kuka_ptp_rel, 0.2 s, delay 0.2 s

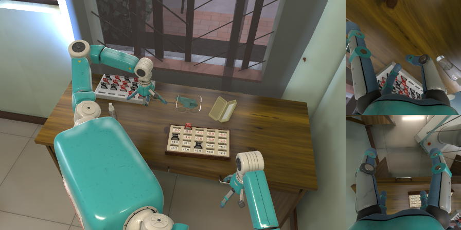R joints 75 71 -42 119 103 -108 -23, 397 -278 182, 0 0 -100, 0 100 0, 126, tips 0 -73 123, 72 0 123, 0 72 123, -72 0 123. L joints 83 95 -73 127 -78 83 -81, 369 364 118, 0 0 -100, -66 -75 0, 17, tips 0 15 123, 94 0 110, 0 -15 123, -94 0 111. Torso joints 303. Base. Camera -80 -592 1197, 35 56 -75, 85 -53 0

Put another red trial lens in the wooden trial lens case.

L: PTP_REL {A1 -2.75, A2 5.34, A3 -0.68, A4 -3.43, A5 1.15, A6 -1.58, A7 -9.79}
L: GRIP(16.7)
